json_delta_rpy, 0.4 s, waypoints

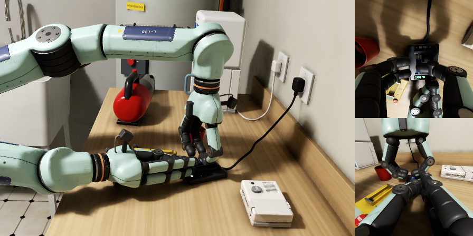R 505 698 44, 35 93 -12, 93 -36 -10, 0, tips 0 20 173, 15 26 192, -15 24 191. L 515 767 31, 0 0 -100, 93 -37 0, 10, tips 0 16 158, 15 -17 160, -15 -17 160. Camera 982 137 460, -61 70 -38, 73 68 6

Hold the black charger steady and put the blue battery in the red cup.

{"right": {"position": {"x": 0.2, "y": -2.4, "z": -23.8}, "rotation": {"roll": -1.9, "pitch": 2.1, "yaw": -0.1}, "thumb": {"thumb_x": 0.0, "thumb_y": 22.6, "thumb_z": -19.5}, "index": {"index_x": 0.0, "index_y": -8.9, "index_z": -0.9}, "middle": {"middle_x": 0.0, "middle_y": -13.3, "middle_z": -2.5}}, "left": {"position": {"x": 11.9, "y": -2.2, "z": -5.8}, "rotation": {"roll": -0.1, "pitch": 0.0, "yaw": 0.8}, "grip": 0.09, "thumb": {"thumb_x": 0.0, "thumb_y": 3.3, "thumb_z": 2.7}, "index": {"index_x": 0.0, "index_y": -0.3, "index_z": 0.2}, "middle": {"middle_x": 0.0, "middle_y": -0.3, "middle_z": 0.2}}}
